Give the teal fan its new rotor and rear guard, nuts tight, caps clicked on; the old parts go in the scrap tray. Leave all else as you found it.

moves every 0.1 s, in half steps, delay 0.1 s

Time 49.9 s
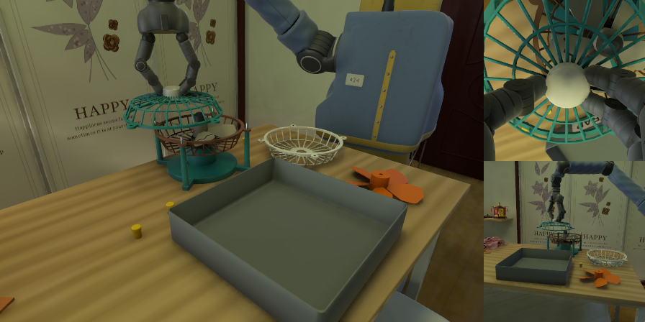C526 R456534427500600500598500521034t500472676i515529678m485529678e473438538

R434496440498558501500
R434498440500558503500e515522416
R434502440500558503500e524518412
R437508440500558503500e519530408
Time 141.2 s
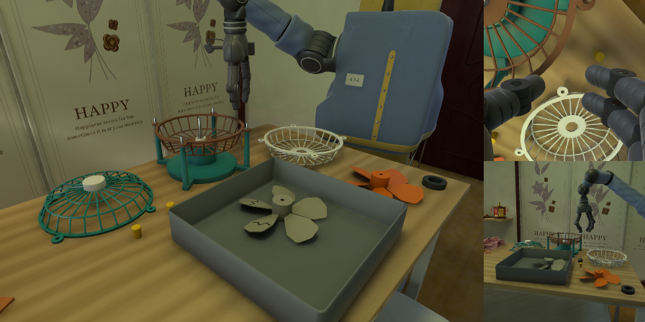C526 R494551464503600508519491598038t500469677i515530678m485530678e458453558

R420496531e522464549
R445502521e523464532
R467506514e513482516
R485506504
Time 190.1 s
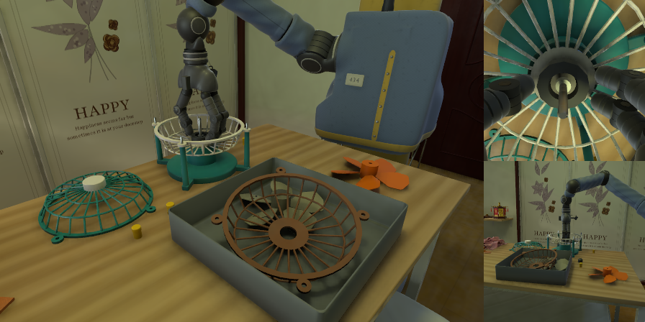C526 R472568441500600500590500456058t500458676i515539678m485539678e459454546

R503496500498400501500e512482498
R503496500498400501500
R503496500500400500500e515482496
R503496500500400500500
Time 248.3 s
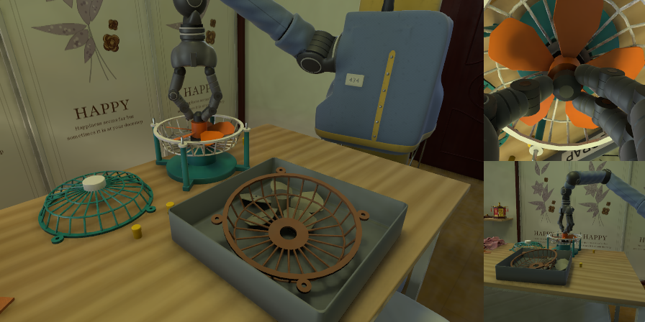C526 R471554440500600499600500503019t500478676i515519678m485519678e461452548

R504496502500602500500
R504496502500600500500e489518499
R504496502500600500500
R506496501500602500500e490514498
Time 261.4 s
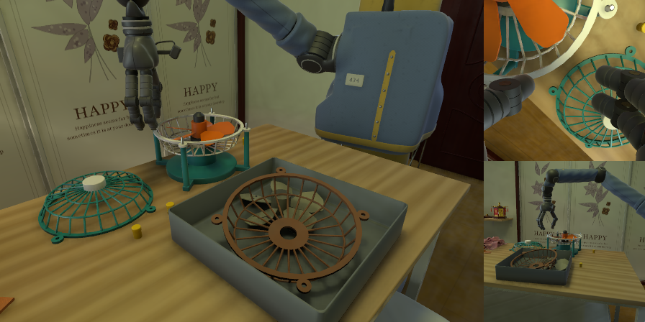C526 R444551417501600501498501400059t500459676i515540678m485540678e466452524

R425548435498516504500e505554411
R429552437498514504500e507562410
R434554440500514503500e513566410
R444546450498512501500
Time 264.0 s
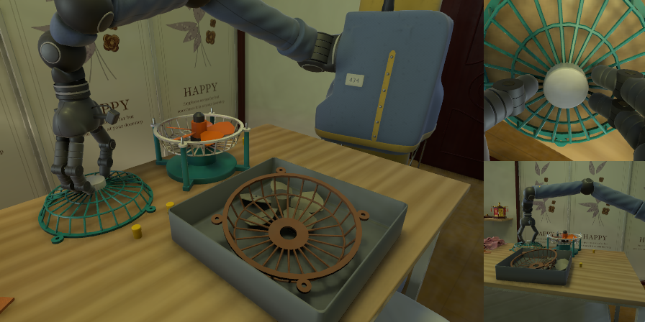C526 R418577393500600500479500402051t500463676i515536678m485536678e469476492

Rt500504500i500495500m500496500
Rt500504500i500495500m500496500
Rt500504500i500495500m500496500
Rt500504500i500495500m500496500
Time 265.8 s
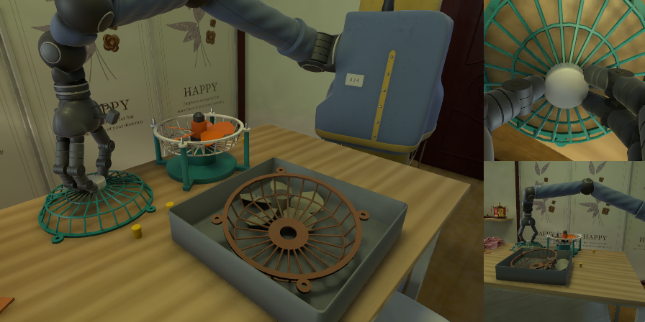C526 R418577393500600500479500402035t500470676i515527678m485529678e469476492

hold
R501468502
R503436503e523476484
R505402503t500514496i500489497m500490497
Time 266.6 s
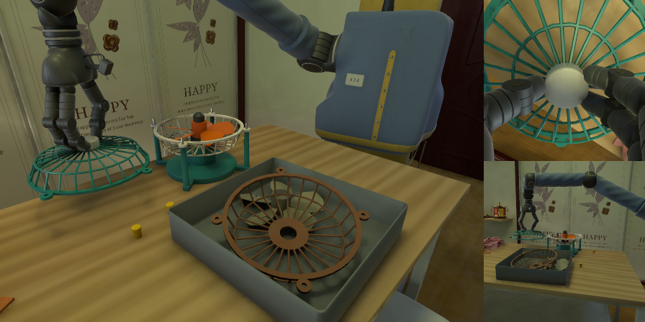C526 R419551394500600499479499402035t500471676i515527678m485529678e476465492

R554418549e514430550
R571440566500498500500e486440585
R583462577e473454601
R591478581502498499500e470464603
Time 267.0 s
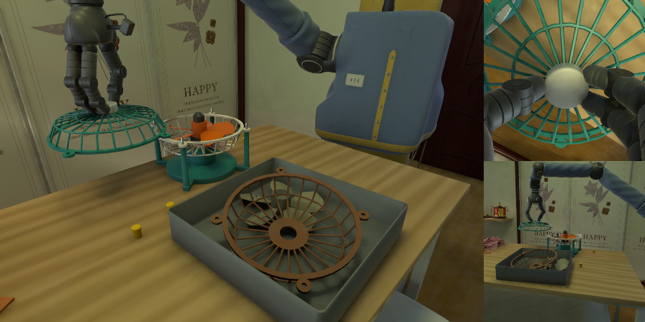C526 R431536405499600499480499402034t500471676i515527678m485528678e479449504

R594484581502498499500e475468600
R595490583e491462594
R595494583500498497500e494468592
R595496583e488482587
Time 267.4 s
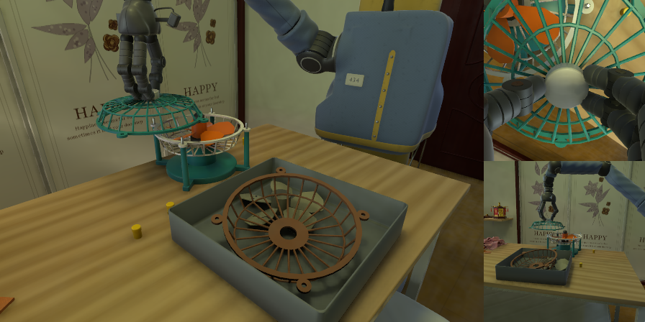C526 R450534422499600499481499402034t500471676i515527678m485528678e475440528

R591498581502498496500e481496579
R578500568e483502565
R561504554502498499500e485506548
R543518535e484512528
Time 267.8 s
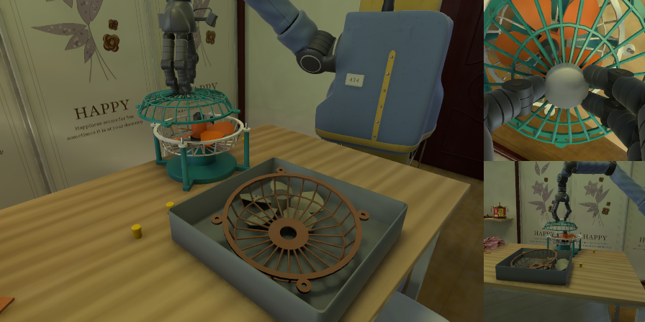C526 R467534437500600499482499402034t500471676i515527678m485528678e473437546

R528528521e482518512
R513522510e487516503
Re492508499
hold
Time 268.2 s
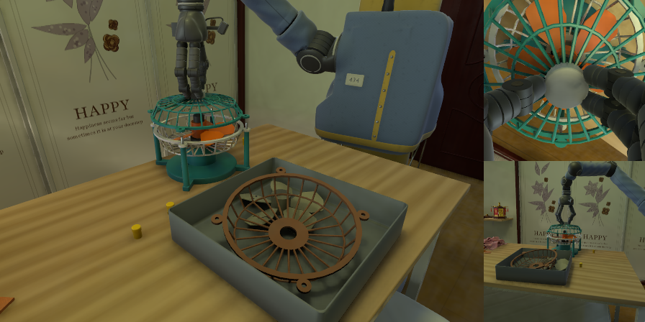C526 R471539441500600500483500401034t500471676i515527678m485528678e470438550

hold
hold
R504502499
R506506498
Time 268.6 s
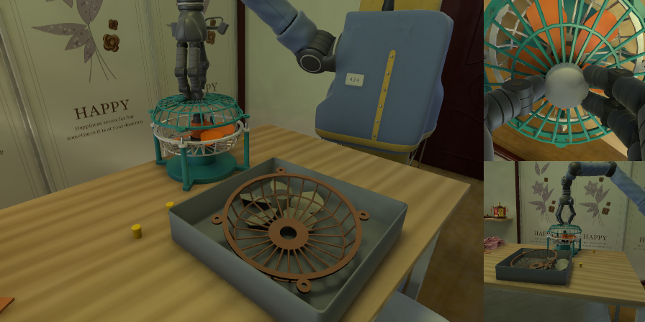C526 R471539441500600500483500402034t500471676i515527678m485528678e470438550

R509508498500502497500
R507508499
R503508500500500500500
R503508500
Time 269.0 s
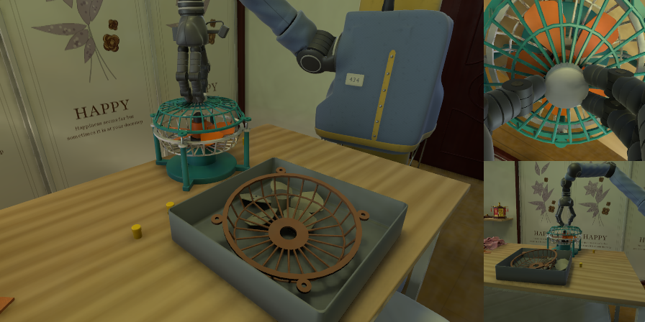C526 R472541440501600500482500402034t500471676i515527678m485528678e469440550

R503506500
R503508500
R503508500
R503510500
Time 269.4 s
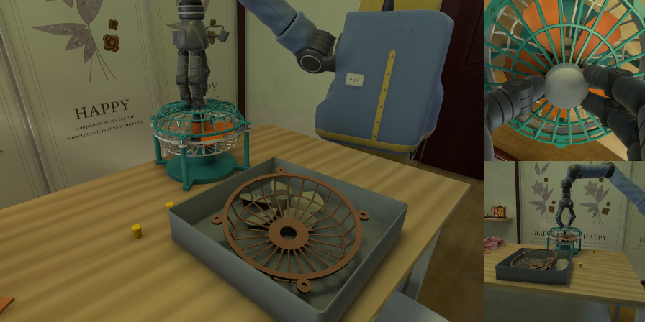C526 R472544440501600500482500402034t500471676i515527678m485528677e468441550

R504508502
R504508502
R503506500
hold
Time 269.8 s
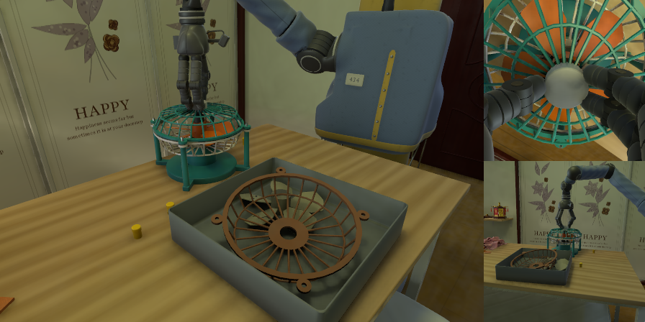C526 R472546440501600500482500402034t500471676i515527678m485528678e467442549

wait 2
Rt500511497i500491498m500491498
Rt500502500i500498500m500498500
Rt500499500i500501500m500501500
Rt500498500i500502500m500502500
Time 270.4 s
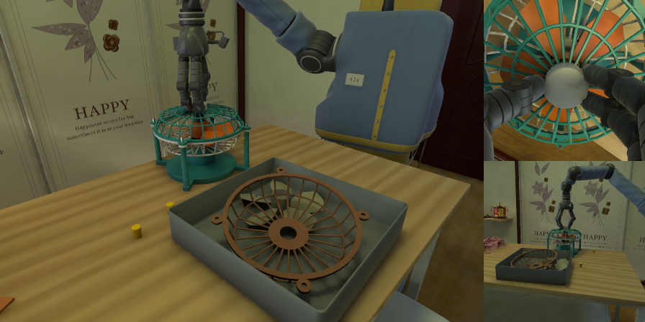C526 R472546440501600500482500402036t500470677i515528678m485529678e467443549

Rt500497500i500504500m500504500
Rt500494500i500508500m500506500
R503496500500502500500t500490500i500511500m500510500
Rt500492500m500508500
R504498502m500505500
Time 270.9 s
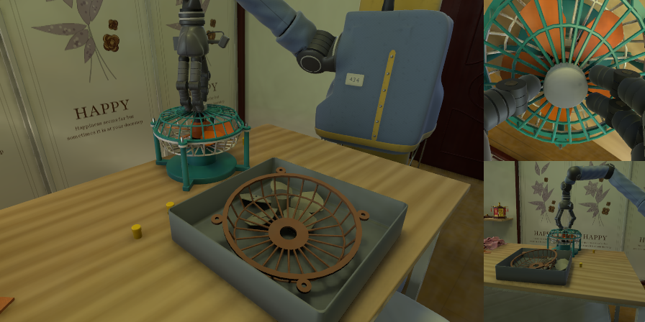C526 R472546440501600500482500402050t500463677i515535678m485536678e467443549

hold
hold
hold
R503474497e510488500
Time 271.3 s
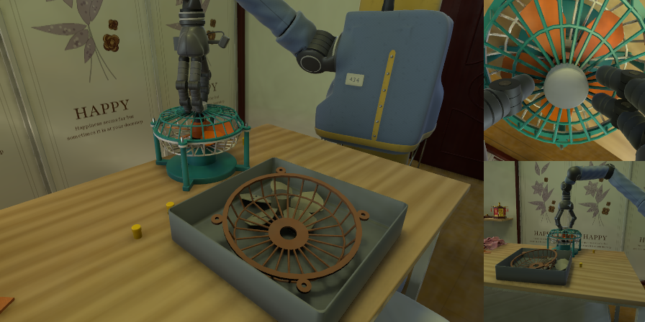C526 R472546441501600500481500402059t500458677i515540678m485540678e467443549

R501456494t500504500i500495500m500496500e519480498
R498452481t500512500i500487500m500488500
R491468463498502501500t500512500m500488500
R482488440498506501500t500512500i500487500m500488500
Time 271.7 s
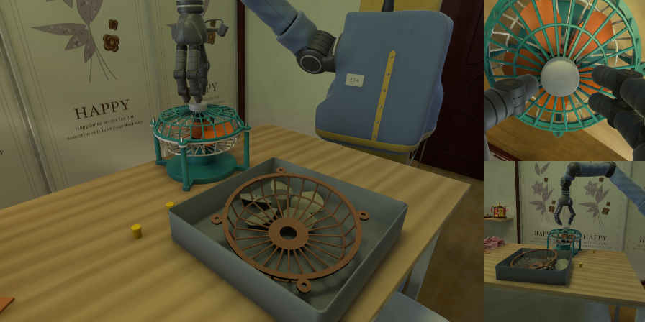C526 R471539438501600500481500402046t500465677i515533679m485534678e470439548

R476502419497508500500t500502499i500497499m500498499e510508426
R474512403497508500500t500508498i500493498m500494499e511514412
R472516394496508501500t500501500i500498500m500499500e512522403
R469524391496508501500t500508498i500493499m500494499e512532400
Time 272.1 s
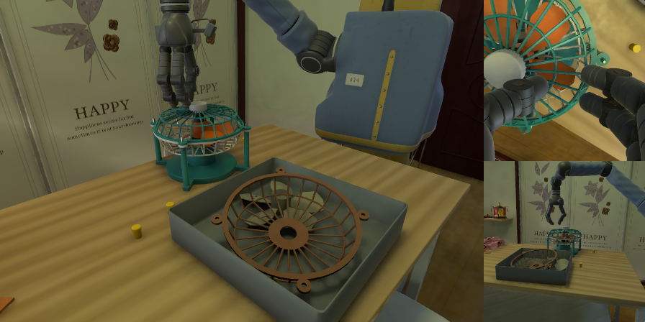C526 R466540420502600499476499403028t500474675i515524677m485526677e473440534

R468530393496508501500t500500501i500500501m500499501e512536400
R469538394494508502500t500504499i500497499m500497499e511544402
R471544397494508502500t500509498i500492498m500492498e510550404
R472556404494508502500t500501500i500499500m500498500e508558408
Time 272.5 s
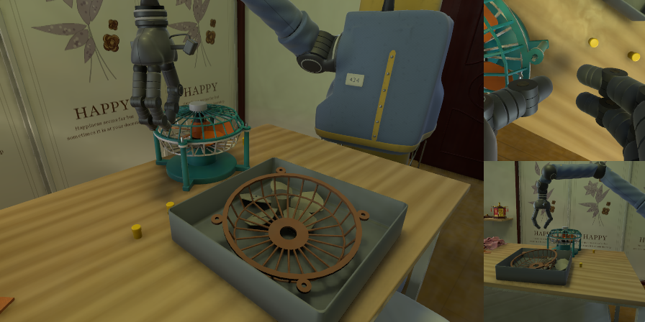C526 R459547398502600496471497404022t500478675i515521677m485523677e476446513

R473568412496508501500t500496502i500503501m500502501e507564413
R476578419496506501500m500504502e500576418
R479584422494506502500i500504501e491592422
R480584427494506502500e494594428
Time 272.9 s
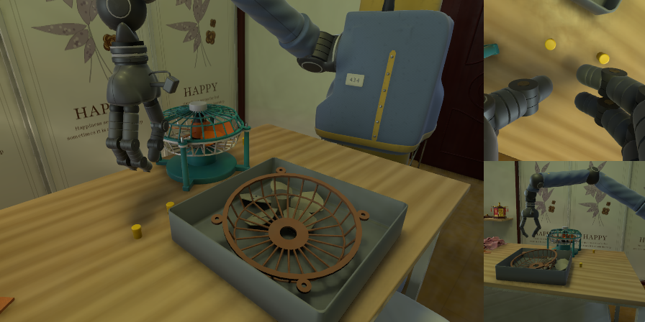C526 R453562379502600495466496406023t500476676i515522678m485522678e479458494

R480578434496506501500
R486562447497504503500
R490544462497504503500
R497520480
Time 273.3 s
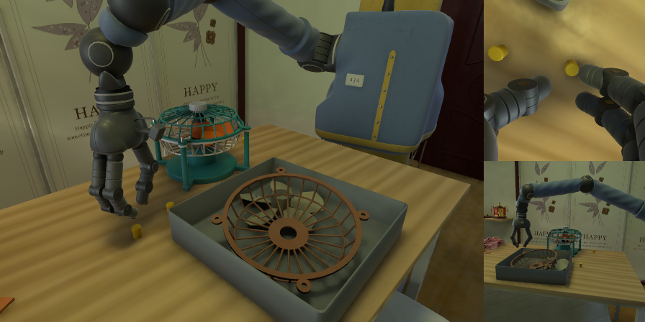C526 R448578366501600493463494407025t500476677i515523678m485523678e480474480

hold
R501498502
hold
hold
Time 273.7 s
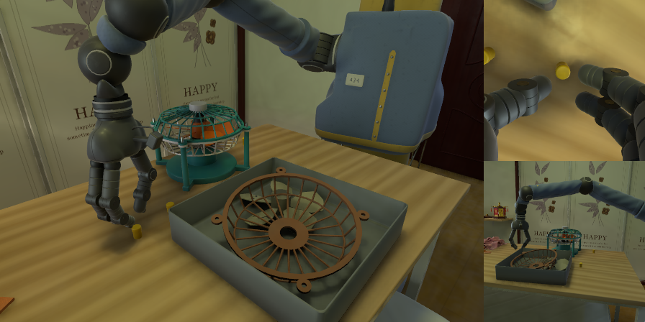C526 R448579365501600492462493408025t500476677i515523678m485523678e480477478

hold
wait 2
R501498502
hold
hold
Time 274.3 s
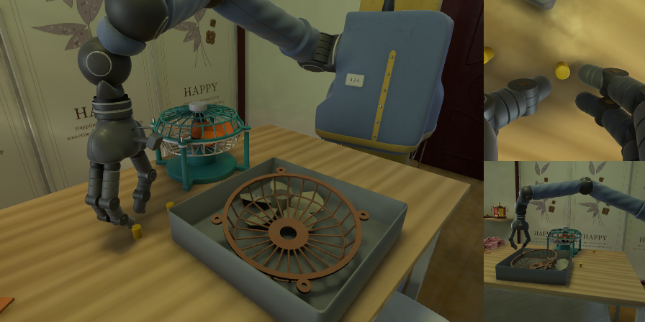C526 R448580365501600492462493408025t500476677i515523678m485523678e480477478

hold
R504516502
R504534505
R504542505e480546498
R503530503e483542495
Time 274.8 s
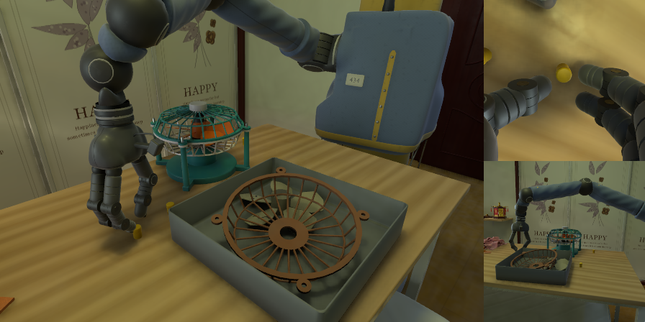C526 R448584365501600492462493408025t500476677i515523678m485523678e479479478

R504518502
hold
hold
Rt500504500i500496500m500495500
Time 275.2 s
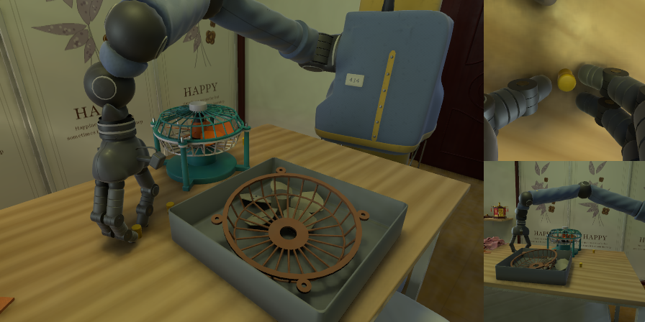C526 R448588365501600492462493408025t500476677i515523678m485523678e476483478

Rt500505500i500495500
Rt500505500i500495500m500495500
Rt500505500i500495500m500494500
Rt500505500i500495500m500495500
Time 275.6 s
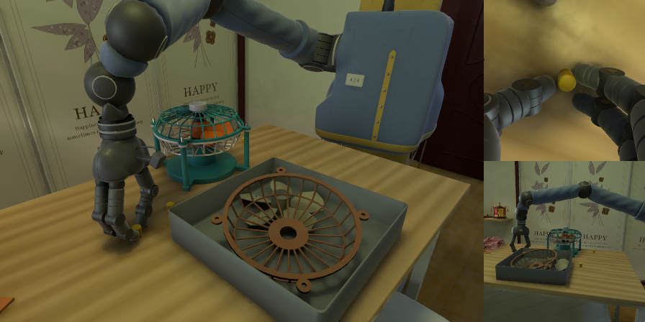C526 R448588365501600492462493408016t500480677i515519678m485519678e476483479

Rt500505500i500495500m500494500
Rt500500499i500500499m500494500
Rt500499499i500500499m500494499
Rm500494499
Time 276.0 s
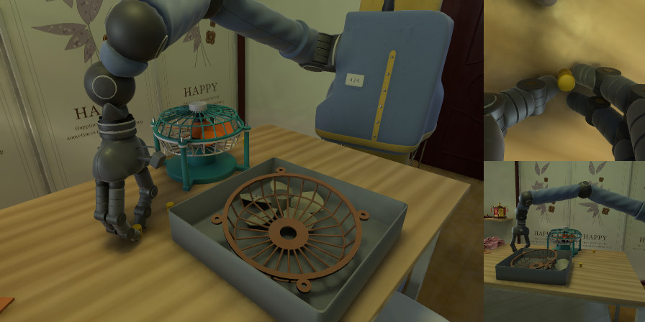C526 R448588365501600492462493408009t500483677i515517679m485512678e476483479

Rt500509497i500493498m500496498
Rt500516494i500487496m500492496
Rt500521491i500483494m500489494
Rt500517492i500482493
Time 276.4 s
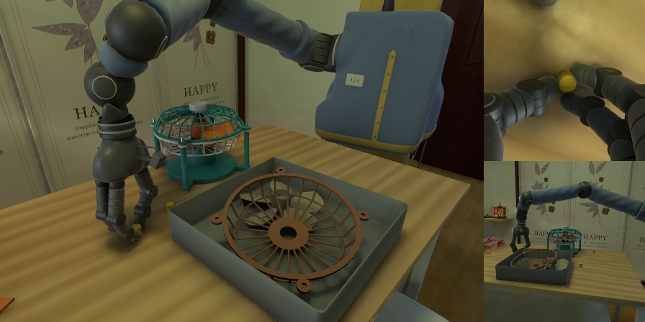C526 R448588365501600492462493408004t500485676i515517678m485506676e476483479

Rt500514494i500480492m500495498
Ri500479491m500496498
hold
hold
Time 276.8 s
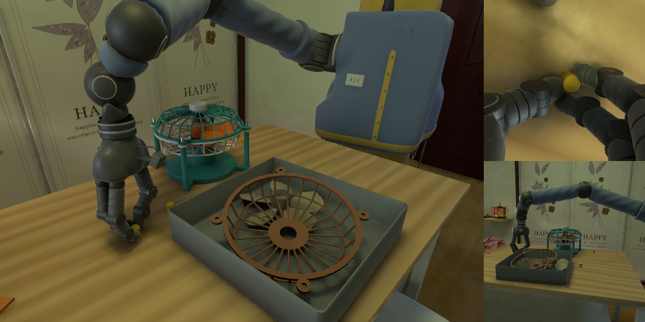C526 R448588365501600492462493408000t500488675i515519679m485501674e476483479

R502470506
R500446516498502501500
R499432540496502501500
R497438564496502498500
